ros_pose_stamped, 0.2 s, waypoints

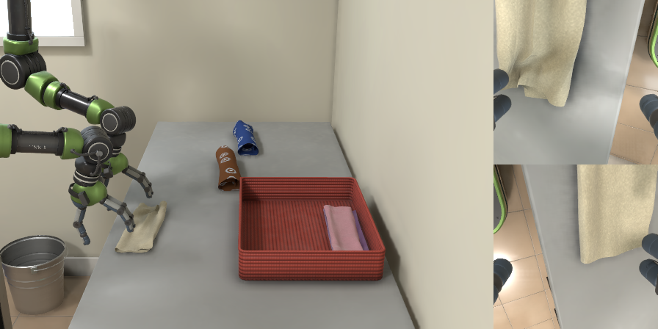R 327 -108 848, 35 -1 -94, 94 -2 35, 107, tips 0 -63 146, 12 61 147, -12 61 147. L 341 102 843, 36 0 -93, -93 1 -36, 108, tips 0 63 146, 12 -62 146, -12 -62 147. Base. Camera 687 -1497 1587, -1 93 -37, 100 1 0
right_pose: {position: {x: 0.3269, y: -0.1081, z: 0.8477}, orientation: {x: 0.702, y: 0.689, z: 0.122, w: 0.129}}
right_gripper: {position: 0.1071}
right_thumb: {thumb_x: 0.0000, thumb_y: -0.0629, thumb_z: 0.1457}
right_index: {index_x: 0.0115, index_y: 0.0613, index_z: 0.1468}
right_middle: {middle_x: -0.0115, middle_y: 0.0611, middle_z: 0.1467}
left_pose: {position: {x: 0.3408, y: 0.1025, z: 0.8430}, orientation: {x: -0.691, y: 0.700, z: -0.129, w: 0.127}}
left_gripper: {position: 0.1081}
left_thumb: {thumb_x: 0.0000, thumb_y: 0.0632, thumb_z: 0.1455}
left_index: {index_x: 0.0115, index_y: -0.0620, index_z: 0.1465}
left_middle: {middle_x: -0.0115, middle_y: -0.0619, middle_z: 0.1466}
base: {forward: 0.0000, left: 0.0000, turn_left: 0.000}

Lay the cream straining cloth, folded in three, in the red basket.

right_pose: {position: {x: 0.3194, y: -0.1085, z: 0.8230}, orientation: {x: 0.701, y: 0.688, z: 0.129, w: 0.136}}
right_gripper: {position: 0.1117}
right_thumb: {thumb_x: 0.0000, thumb_y: -0.0647, thumb_z: 0.1457}
right_index: {index_x: 0.0115, index_y: 0.0624, index_z: 0.1467}
right_middle: {middle_x: -0.0115, middle_y: 0.0628, middle_z: 0.1467}
left_pose: {position: {x: 0.3362, y: 0.1025, z: 0.8223}, orientation: {x: -0.690, y: 0.699, z: -0.134, w: 0.132}}
left_gripper: {position: 0.1118}
left_thumb: {thumb_x: 0.0000, thumb_y: 0.0651, thumb_z: 0.1456}
left_index: {index_x: 0.0115, index_y: -0.0636, index_z: 0.1465}
left_middle: {middle_x: -0.0115, middle_y: -0.0624, middle_z: 0.1466}
base: {forward: -0.0001, left: 0.0000, turn_left: 0.000}
